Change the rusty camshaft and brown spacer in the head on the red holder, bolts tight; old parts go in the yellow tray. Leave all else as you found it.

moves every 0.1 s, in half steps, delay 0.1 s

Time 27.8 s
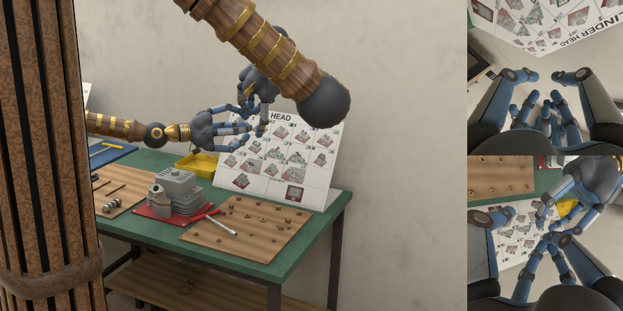C521 R515620654483584552480445581081t500417679i509497680m500517680r491502680e545574516 L509636664596500528473517595042t500531679i531500679m500469679r470500679e344601627

Rt500508499m500493499r500500499
Rt500505500i498501499m500493499
Rt500504500m500492499r500501499
Rt500505500m500492498
hold
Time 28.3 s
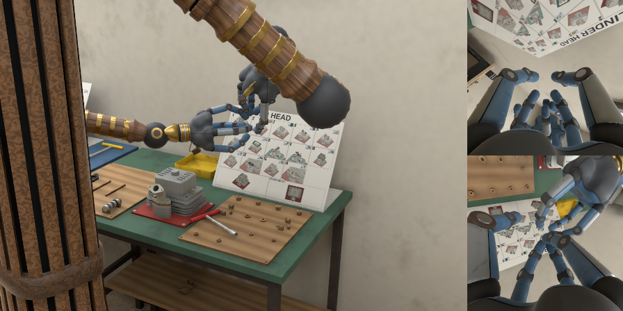C521 R515620654483584552480445581066t500427679i507497680m501512681r489501679e545574516 L509636664596500528473517595042t500531679i531500679m500469679r470500679e344601627

Rt500503500r500501499
Rt500504500
Rt500504500
Rt500504500r499502500
Rt500504500
Rt500504500
Rt500504500
Rt500504500
Rt500504500
Rt500504500
Rt500504500
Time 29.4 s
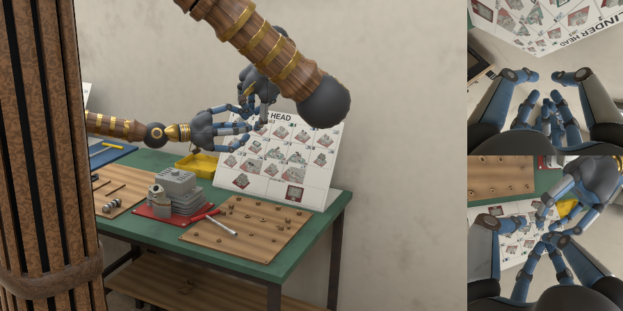C521 R515620654483584552480445581051t500440679i507496680m501511681r486501679e545574516 L509636664596500528473517595042t500531679i531500679m500469679r470500679e344601627

Rt500505500
Rt500505500
Rt500505500
Rt500505500
Rt500505500
Rt500505500
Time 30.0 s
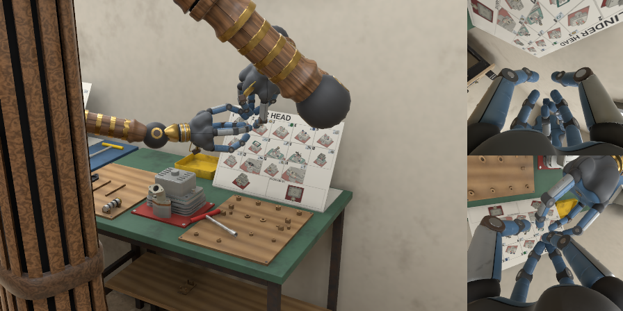C521 R515620654483584552480445581043t500448679i507496680m501511681r486501679e545574516 L509636664596500528473517595042t500531679i531500679m500469679r470500679e344601627

Rt500505500
Rt500505500
Rt500505500
Rt500505500
Rt500505500
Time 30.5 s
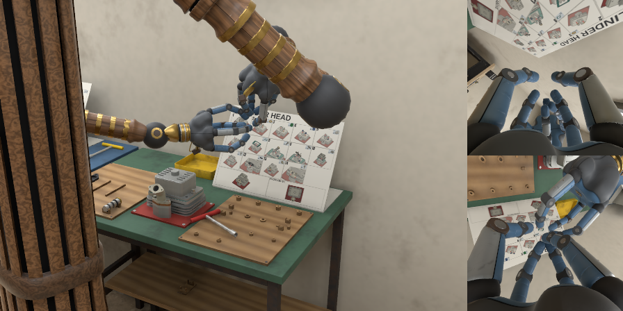C521 R515620654483584552480445581035t500456679i507496680m501511681r486501679e545574516 L509636664596500528473517595042t500531679i531500679m500469679r470500679e344601627

Rt500505500
Rt500505500
Rt500506500
Rt500505500
Rt500506500
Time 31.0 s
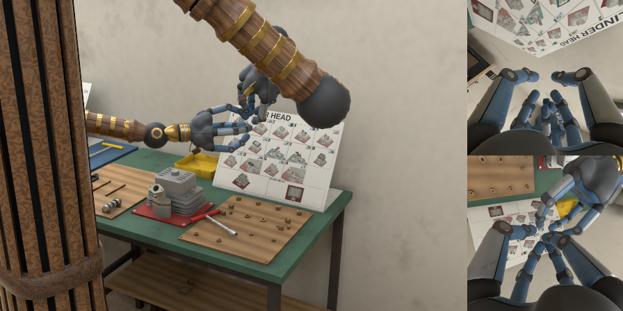C521 R515620654483584552480445581027t500465679i507496680m501511681r486501679e545574516 L509636664596500528473517595042t500531679i531500679m500469679r470500679e344601627

Rt500506500
Rt500506500
Rt500506500
Rt500506500
Rt500506500
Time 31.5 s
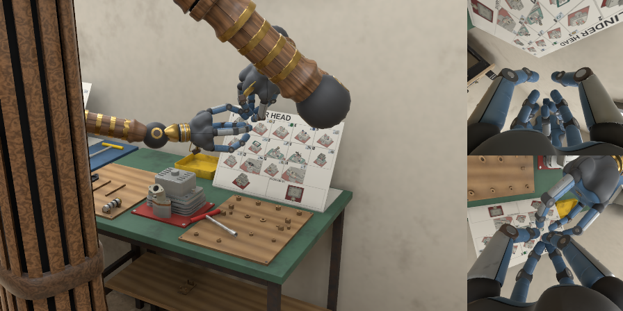C521 R515620654483584552480445581018t500474679i507496680m501511681r486501679e545574516 L509636664596500528473517595042t500531679i531500679m500469679r470500679e344601627

Rt500506500
Rt500506500
Rt500506500
Rt500506500
Rt500507499
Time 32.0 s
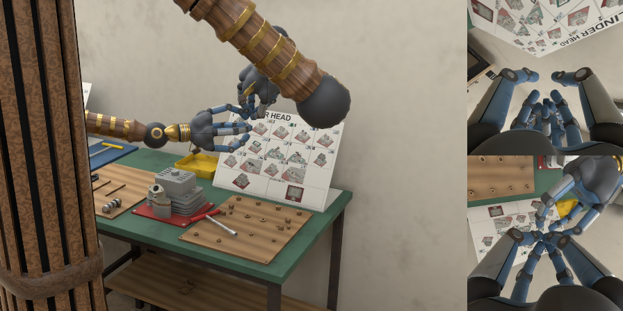C521 R515620654483584552480445581010t500482680i507497680m501511681r486501679e545574516 L509636664596500528473517595042t500531679i531500679m500469679r470500679e344601627

Rt500507499
Rt500508498 Le502498510
Rt500508498 Le502496520
Rt500508498m499494497 Le502494526
Rt500506496i493499496m499490495r505501497 Le502494528
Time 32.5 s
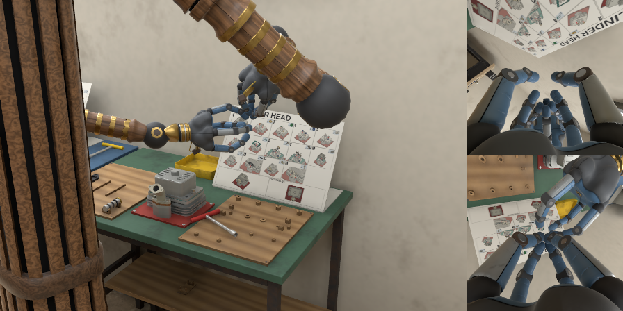C521 R515620654483584552480445581006t500486681i508499680m500512682r486502679e545574516 L509636664596500528473517595042t500531679i531500679m500469679r470500679e344600630

Rt500506496m500489495r506500497 Le502494530
Rm500489495 Le502494530
Rm500490495 Le504492532
Ri494499497 Le505490534
Rt500505497 Le507490536
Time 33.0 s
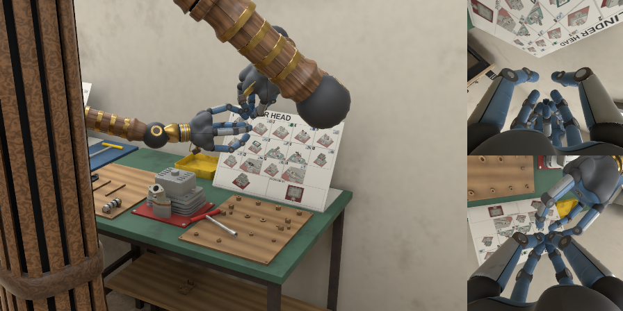C521 R515620654483584552480445581005t500487680i508500680m499512682r488501679e545574516 L509636664596500528473517595042t500531679i531500679m500469679r470500679e344598639

Ri495500497m499491495 Le507488538
Le509486540
R502498490t500502498i499500498m499495496r501501499 L490498498498498502500e500488530
R512500468t500479503i522499504m499519502r479501504 L472496498490492506500e476492500
R519500448t500448503i559499505m499555503r454501503 L454494499482486512500e456494471
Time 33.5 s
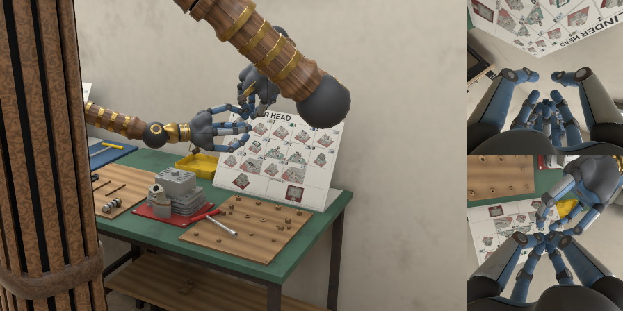C521 R515620653483584552480445581008t500485680i509500679m499513681r487501679e544575513 L507637664596502529471519594042t500531679i531500679m500469679r470500679e342594646

R523498438t500446500i564500500m500561499r443501500 L444492497478482514500e447494451
R525498438t500467496i545500496m500543496r460500498 L440492497478482514500
R525500440502498500500t500482496i523500495m501522495r474499497 L442492497476482514500
R527502438t500492498i509500497m501509497 L434494501472480516500e460466529
R529500432r494499499 L424494505468476520500e461456549
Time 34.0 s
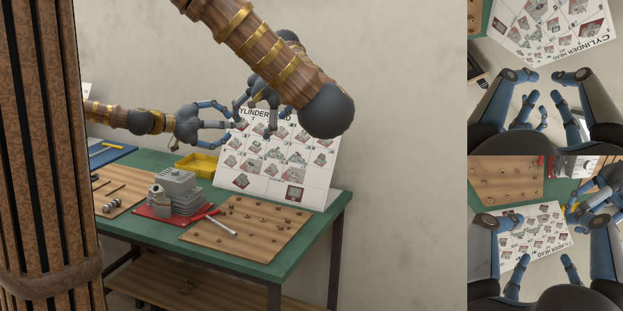C521 R522620636483583554479444580126t500427680i574499680m499573680r428501680e543574494 L491635664588522542453533582042t500531679i531500679m500469679r470500679e328589641

R533500425500500498500i501501499 L414494505466472523500e461456541
R535500413 L400492504460468527500
R539500401t500501500i499501500m501499500 L392490504458468529500
R540500397500498500500 L398490502460468529500e466464519
R542500399 L414492503464472525500e478472516
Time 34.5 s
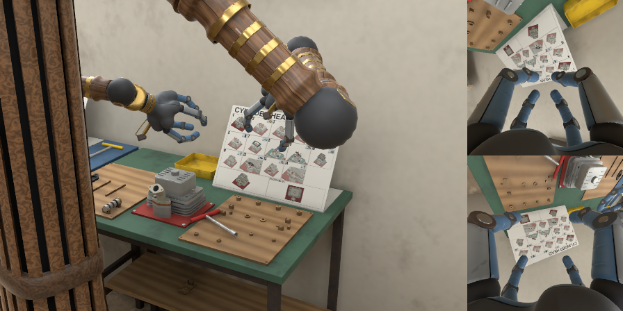C521 R532620613484582554479443580131t500425679i575500679m500575679r425500679e537568468 L464635666566558549425542551042t500531679i531500679m500469679r470500679e316576649

R545502401500498500500 L438496505474480518500e486482510
R545502403 L466500501482482512500t500504500i504500500m500496500r496500500e502504498
R543502403500500500500 L498510486484474506500e532542474
R537500409 L524524468480464502500e565574461
R527500432500498500500 L545536449474448500500e606590474
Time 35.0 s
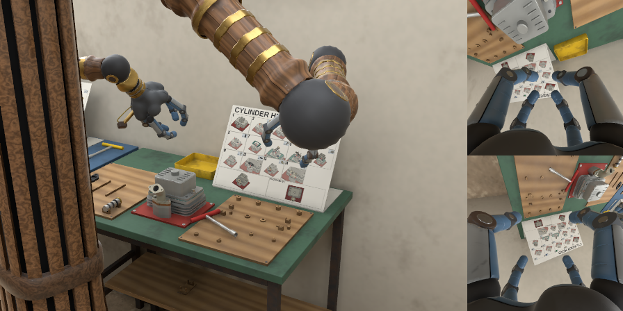C521 R543621586484582555478443579130t500425679i575500679m500575679r425500679e527558444 L454637664547576545412541523048t500535679i534500679m500466679r466500679e319582645

R519500456 L557544435470436500500e638592488
R510500478 L563548431466430501500e650584482
L563550429464428501500e648574470
L559548429464432501500e631562450
L553544433466436501500e609552422
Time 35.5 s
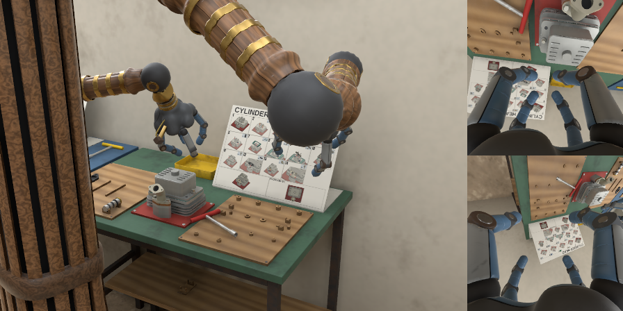C521 R547621578484582555477443579130t500425679i575500679m500575679r425500679e525556440 L469650645520590540418538456050t500535679i535500679m500465679r466500679e356602637

L549544433466436499500e597542407
L555548429464432499500e597534405
L559552429462430499500
L555556435466436499500
L545560447472446498500
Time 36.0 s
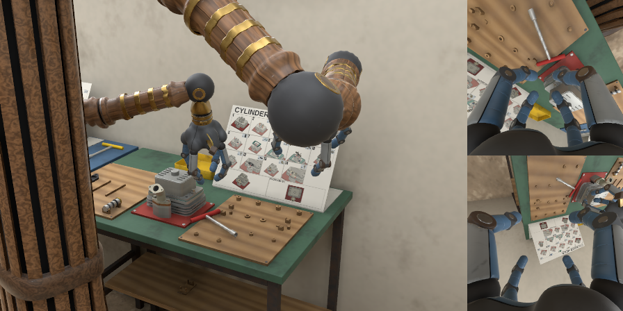C521 R547621577484582555477443579130t500425679i575500679m500575679r425500679e525556440 L483665625502599513465513407050t500535679i535500679m500465679r466500679e380610613

L527562466480464498500
L512558482488480498500
L502550492494492496500
R496498500 L498538498498498496500
L496522500
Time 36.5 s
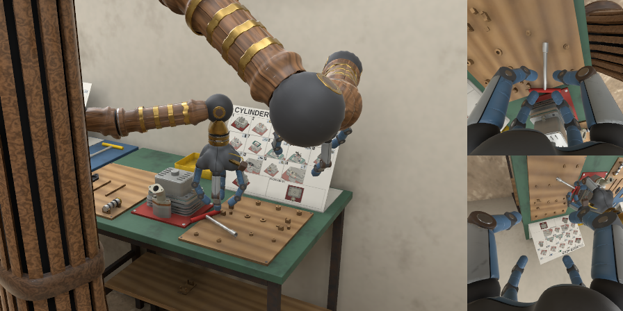C521 R547621578484582555477443579130t500425679i575500679m500575679r425500679e525556440 L490680617500600500489500401050t500535679i535500679m500465679r466500679e385611610

hold
hold
L496500502
hold
hold
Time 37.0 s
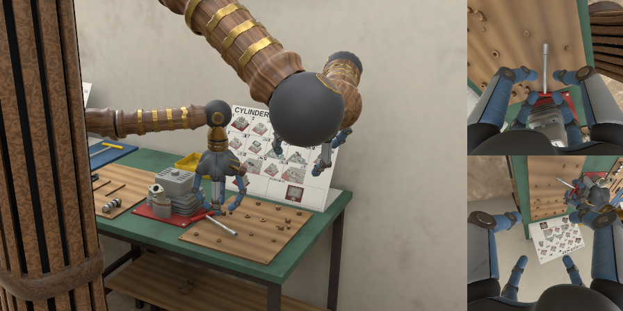C521 R547621578484582555477443579130t500425679i575500679m500575679r425500679e525556440 L490682617501600500489500401050t500535679i535500679m500465679r466500679e384611610

L498498500
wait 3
R496500500 L496500500
R494502502
L496500502
hold
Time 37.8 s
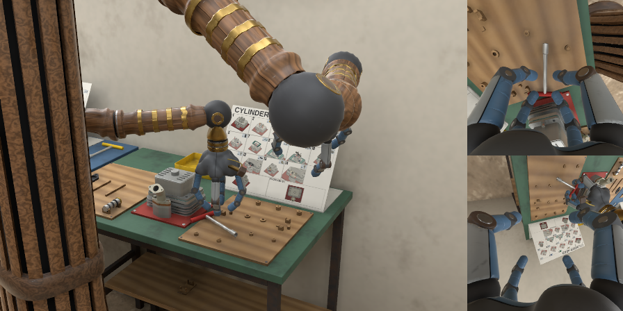C521 R547622578484582555477443579130t500425679i575500679m500575679r425500679e525556441 L489683617501600500489500401050t500535679i535500679m500465679r466500679e384611610

hold
hold
L498522498500500502500t500499500
L498544498500502502500t500494498i492500497m500508497r507500497
L498548500t500498500i498500500m500502500r502500500
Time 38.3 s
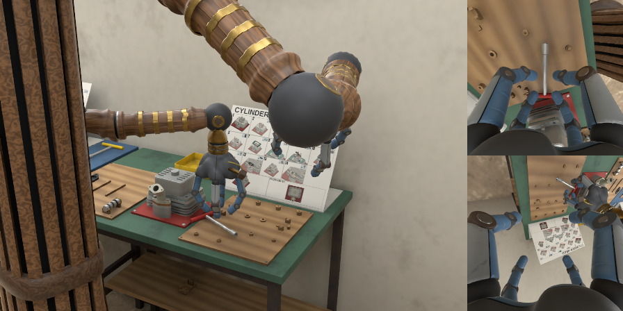C521 R547622578484582555477443579130t500425679i575500679m500575679r425500679e525556441 L489688617500600500488500401047t500533679i533500678m500467678r467500678e386611609

L498542500500502500500t500496498i494500498m500506498r506500498
L498536498t500490496i486500494m500514494r514500494
L498528498t500499500i499500500m500501500r501500500
L496516500t500496499i495500498m500506498r505500498
Lt500506503i509500504m500491504r491500504
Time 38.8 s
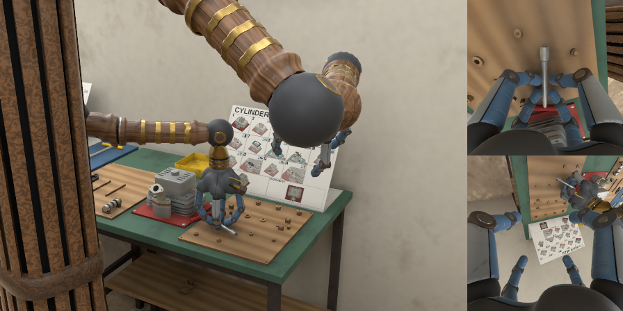C521 R547622578484582555477443579130t500425679i575500679m500575679r425500679e525556441 L490697617499600500488500401032t500527677i525500676m500475676r475500676e387611608

Li507500503m500493503r493500503
Lt500502502i504500503m500496503r496500503
L498500500t500498501i498500501m500502501r502500501
Lt500497501i497500501
Lt500496500i496500500m500504500r504500500
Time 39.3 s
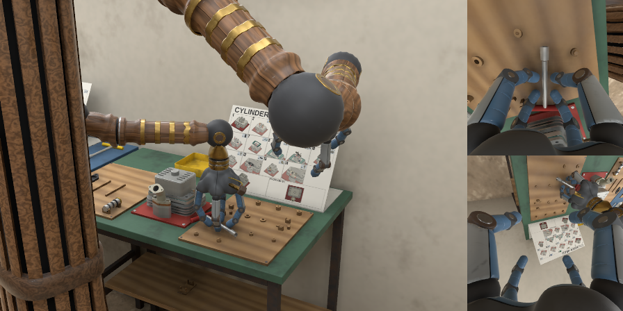C521 R547622578484582555477443579130t500425679i575500679m500575679r425500679e525556441 L490696617500600500488500401035t500527678i528500679m500472679r472500678e387611608

Lt500496500i496500500m500504500r504500500
Lt500496500i495500500m500504500r504500500
Lt500496500m500504500r504500500
Lt500496500i496500500m500504500r504500500
Lt500496500i496500500m500504500r504500500
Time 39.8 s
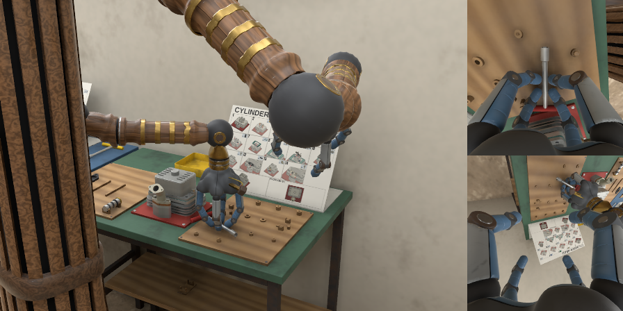C521 R547622578484582555477443579130t500425679i575500679m500575679r425500679e525556441 L490696617500600500488500401024t500521678i522500679m500478679r477500679e387611608

Lt500496500i496500500m500504500r504500500
Lt500496500i496500500m500505500r504500500
Lt500501500i495500500m500505500r505500500
Li501500500m500499500r502500500
Lt500489494i486500492m500514492r514500492
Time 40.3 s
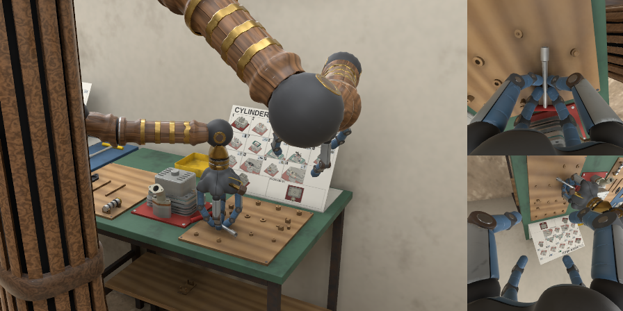C521 R547622578484582555477443579130t500425679i575500679m500575679r425500679e525556441 L490696617500600500488500401018t500520679i519500679m500482679r481500679e387611608

Lt500479488i472500481m500528481r527500481
Lt500473482i463501472m499537472r536499472
L496498500t500476484i468504477m496532476r528496480
L496486502i471504478r527495480
L498472502t500479486i470505478
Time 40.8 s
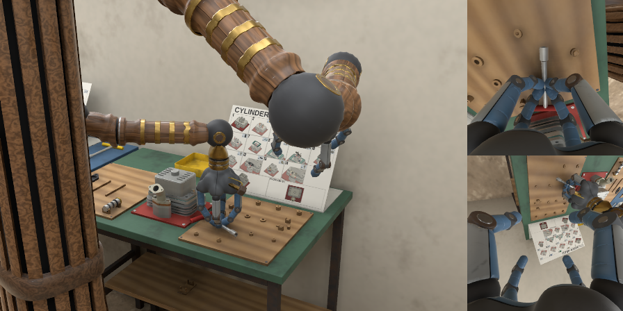C521 R547622578484582555477443579130t500425679i575500679m500575679r425500679e525556441 L489696617500600500487500401005t500512676i512497675m502487675r489503675e386611609

L498466500r527494479
L498470498
L498480500i471506477r527493479
L498490500
L498496500i470507477m496530477r527492479
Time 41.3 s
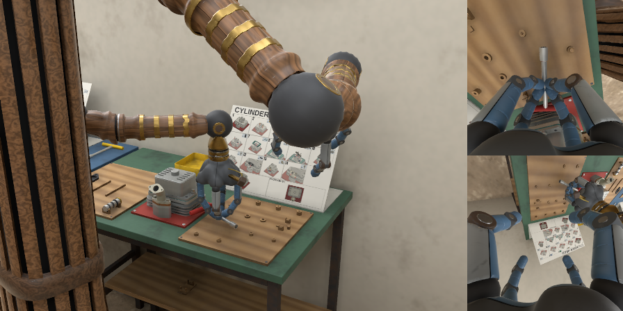C521 R547622578484582555477443579130t500425679i575500679m500575679r425500679e525556441 L489689617500600500488500401005t500512676i512497675m502487675r489503675e386611609

hold
hold
L498474500i470508477r527491479
L496444500502500500500
L494414502508506500500
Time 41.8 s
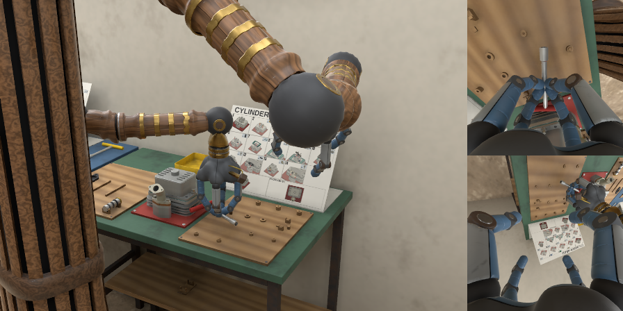C521 R547622578484582555477443579130t500425679i575500679m500575679r425500679e525556441 L490684617500600501488501401005t500512676i512497675m502487675r489503675e385611609

L488396504516516502500i470509477m495530477r527490479
L480392506530530502500e490498512
L474400510546544501500i470510477r527489479
L478414516556552501500
L486434526558554503500
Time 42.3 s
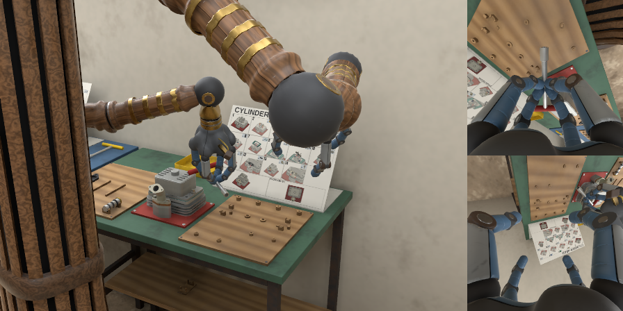C521 R547622578484582555477443579130t500425679i575500679m500575679r425500679e525556441 L486657621506595532458531415005t500512676i512497675m502487675r489503675e380610614

L503454538560556503500i470511477m494531477r527487479
L517470548564558501500e468496532
L523478554566560501500e459492543
L525480558566562501500e449486547
L527482558564564499500t501479486i470512477r527486480e441480559
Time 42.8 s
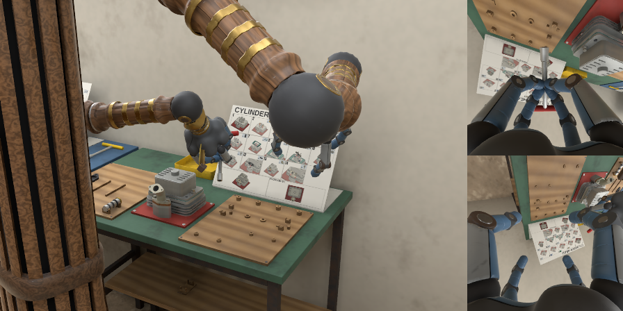C521 R547622578484582555477443579130t500425679i575500679m500575679r425500679e525556441 L492647635535564569426564478005t500512675i512497675m502487676r489503675e370608624

L525484560564564499500e435476561
L525482560566562499500t501479485i470513476r526485479e435470569
L525482560566564499500e435466567
L525484562564564499500t501480485m492531476r526485479e441458579
L523484562562564499500e455450593
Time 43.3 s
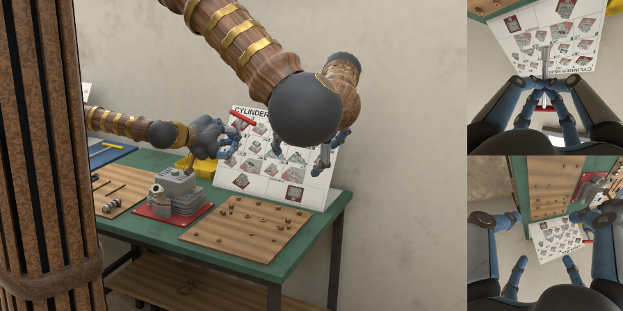C521 R547622578484582555477443579130t500425679i575500679m500575679r425500679e525556441 L501641652575522562437552557005t500511675i512497676m503487676r489502675e354600642

L525482558558560499500e461458567
L521484554554554499500e469468544
L511492540540540501500t501480486i470514476r526484479e483476536
L504496524528528502500e494480532
L502496514516516500500e500490520
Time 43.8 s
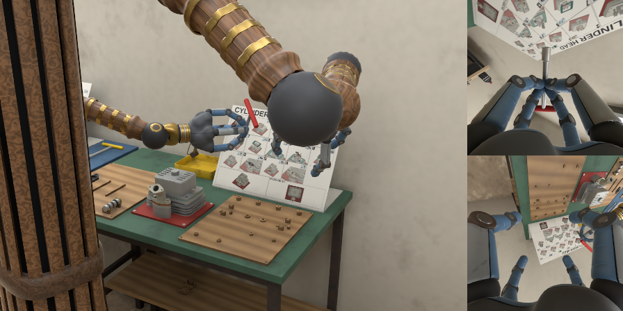C521 R547622578484582555477443579130t500425679i575500679m500575679r425500679e525556440 L508637662595501530470519593005t500511675i512497676m503487676r489502675e347592655

hold
L498498502t501480486i470515475m490531476r526483479
R498498500 Lt501480486r526482479
Lt501480486
Lt501480486
Lt502480486i469516475
Lt502480486m489532476r526481479
R496498502 Lt502480486
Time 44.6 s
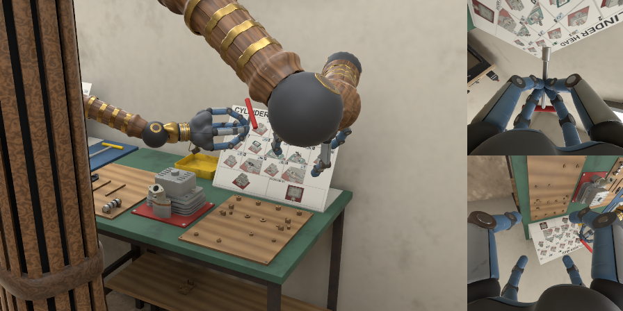C521 R547622578484582555477443579130t500425679i575500679m500575679r425500679e525556441 L508636663596500528473517595005t500511675i512498676m503487676r489502675e347591656

R494494520 Lt502480486
R493488542502500500500 Lt502480486m489532475
R491484568 Lt502480486i469517475
R489478588502500502500e551514571 Lt502480486m488532475
R489476596 Lt502480486
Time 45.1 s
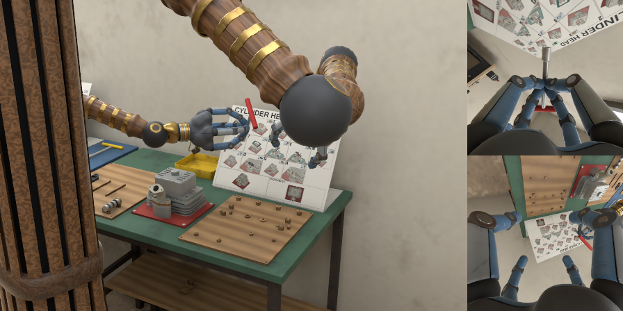C521 R546618592483581556478441578130t500425679i575500679m500575679r425500679e534559452 L508636663596501528472517595005t500511675i512498676m503487676r489502675e347591656

R489478596502500502500 Lt502480486
R487476596 Lt502480486
R487474596504500500500 Lt502480486
R485476596504500500500 Lt502480486m487532475
R487476594504502500500 Lt502480486i469518474
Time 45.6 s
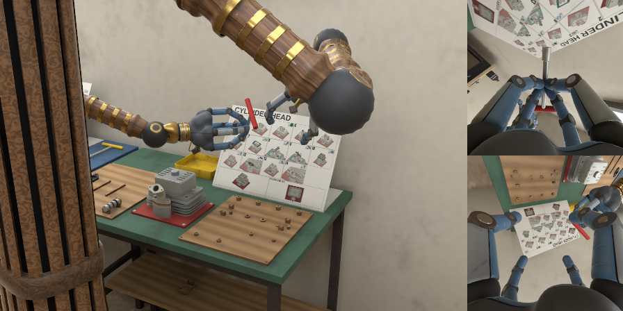C521 R544612620481580557478440577130t500425679i575500679m500575679r425500679e546562476 L508636663596500528473517595005t500511675i512498676m503487676r489502675e347591656

R481478594504502500500e529502590 Lt502480486
R473482590504500502500e525502588 Lt502480486
R455490575e511510574 Lt502480486
R437500553e497518556 Lt502480486
R424506531e489524536 Lt502480486m486532474
